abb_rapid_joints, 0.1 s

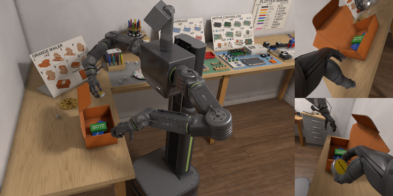R joints 38 84 -49 127 118 -45 -19, 366 -196 973, -25 39 -89, 65 74 14, 46, tips 12 8 104, 20 66 106, 5 66 106, -9 36 47, -18 35 42. L joints 93 78 -108 137 66 -36 19, 404 177 957, 9 -10 -99, -66 74 -14, 68, tips 13 1 105, 20 -80 105, 5 -79 105, -9 -33 56, -18 -33 50. Torso joints 720. Base. Camera 743 947 1769, -43 -70 -57, -85 52 1
T_ROB_R: MoveAbsJ [37.6,83.7,-49.4,126.5,118.0,-44.6,-18.7], vmax, fine, tool0;
T_ROB_R: g_MoveTo 45.6;
T_ROB_R: Set_thumb [12.5,7.8,104.3];
T_ROB_R: Set_index [20.3,66.5,105.6];
T_ROB_R: Set_middle [5.4,65.6,105.6];
T_ROB_R: Set_ring [-8.9,35.7,47.1];
T_ROB_R: Set_little [-18.5,35.2,42.4];
T_ROB_L: MoveAbsJ [93.3,78.3,-107.7,136.6,66.5,-35.9,18.6], vmax, fine, tool0;
T_ROB_L: g_MoveTo 68.1;
T_ROB_L: Set_thumb [12.8,1.1,104.6];
T_ROB_L: Set_index [20.2,-79.7,105.4];
T_ROB_L: Set_middle [5.3,-79.4,105.4];
T_ROB_L: Set_ring [-8.6,-33.3,55.8];
T_ROB_L: Set_little [-17.7,-32.5,49.8];
Set_torso [720.0];
Set_base [0.0,0.0,0.0];

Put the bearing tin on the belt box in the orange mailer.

T_ROB_R: MoveAbsJ [47.8,72.4,-55.8,132.9,92.8,-48.3,5.2], vmax, fine, tool0;
T_ROB_R: g_MoveTo 31.2;
T_ROB_R: Set_thumb [13.0,22.6,102.7];
T_ROB_R: Set_index [19.6,60.2,105.0];
T_ROB_R: Set_middle [5.1,58.0,104.0];
T_ROB_R: Set_ring [-9.1,35.9,47.0];
T_ROB_R: Set_little [-18.1,35.2,42.2];
T_ROB_L: MoveAbsJ [93.3,78.3,-107.6,136.5,66.7,-35.9,18.4], vmax, fine, tool0;
T_ROB_L: g_MoveTo 68.7;
T_ROB_L: Set_thumb [12.6,1.3,104.6];
T_ROB_L: Set_index [20.1,-79.4,105.3];
T_ROB_L: Set_middle [5.2,-79.1,105.4];
T_ROB_L: Set_ring [-8.6,-33.4,55.8];
T_ROB_L: Set_little [-17.4,-32.4,49.7];
Set_base [0.0,-0.2,0.0];
